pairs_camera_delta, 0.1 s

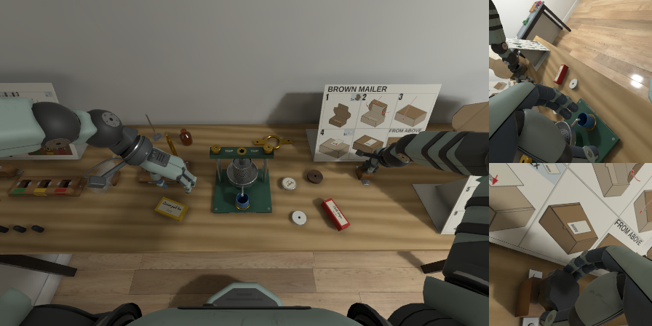R 473 9 764, 0 59 81, 56 -67 49, 50, tips 13 7 105, 20 70 105, 5 69 106, -8 34 55. L -168 58 506, 0 59 81, -100 -8 6, 46, tips 12 -10 104, 20 -68 105, 5 -69 105, -8 -34 55. Base. Head 0 54. Camera 695, 0 -59 -81

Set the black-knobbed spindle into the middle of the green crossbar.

R: position x=+0 y=+0 z=+0 grip=-17 thumb thumb_x=+1 thumb_y=+15 thumb_z=-1 index index_x=-1 index_y=-6 index_z=+0 middle middle_x=+0 middle_y=-6 middle_z=-1 ring ring_x=+0 ring_y=+0 ring_z=-3 | L: position x=+0 y=+0 z=+0 grip=-1 thumb thumb_x=+0 thumb_y=+0 thumb_z=+0 index index_x=+0 index_y=+0 index_z=+0 middle middle_x=+0 middle_y=+1 middle_z=+0 ring ring_x=+0 ring_y=+0 ring_z=+0 | head pan=+0.1 tilt=-0.2
